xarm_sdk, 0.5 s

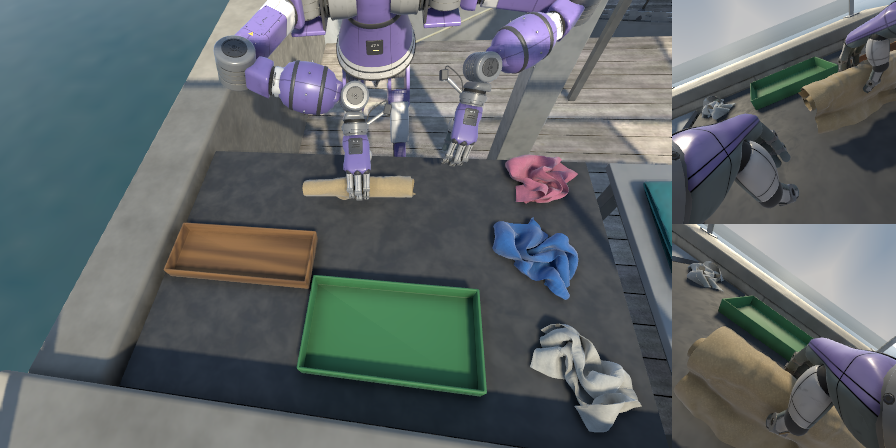R 536 -24 907, 17 4 -98, 98 0 17, 47, tips 16 16 124, 21 79 126, 4 79 125, -13 76 122. L 421 195 902, 0 -24 -97, -100 3 0, 32, tips 14 -23 124, 21 -71 126, 4 -71 125, -13 -71 122. Base. Camera 1102 17 1647, -52 -12 -85, -7 99 -11
right.set_servo_cartesian([535.6, -23.9, 907.1, 170.0, -2.2, 90.4])
right.set_gripper_position(420)
right.move_thumb(15.6, 16.5, 124.5)
right.move_index(20.7, 79.3, 125.7)
right.move_middle(4.1, 78.6, 125.3)
right.move_ring(-13.1, 76.2, 122.2)
left.set_servo_cartesian([420.9, 194.9, 902.2, -179.9, -14.0, -91.6])
left.set_gripper_position(286)
left.move_thumb(14.4, -23.4, 124.5)
left.move_index(21.0, -70.6, 125.7)
left.move_middle(3.9, -70.8, 125.5)
left.move_ring(-12.8, -71.3, 121.6)
base.move(0.0, 0.0, 0.0)

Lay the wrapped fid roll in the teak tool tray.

right.set_servo_cartesian([535.1, -23.3, 907.8, 170.0, -2.1, 90.4])
right.set_gripper_position(291)
right.move_thumb(15.3, 24.2, 123.4)
right.move_index(20.7, 75.0, 125.4)
right.move_middle(4.2, 76.6, 124.9)
right.move_ring(-13.0, 73.6, 121.9)
left.set_servo_cartesian([420.7, 195.5, 902.3, -179.9, -14.0, -91.6])
left.set_gripper_position(288)
left.move_thumb(14.6, -23.8, 124.5)
left.move_middle(3.9, -70.8, 125.4)
left.move_ring(-12.7, -70.6, 121.6)
base.move(1.6, -3.3, 0.0)
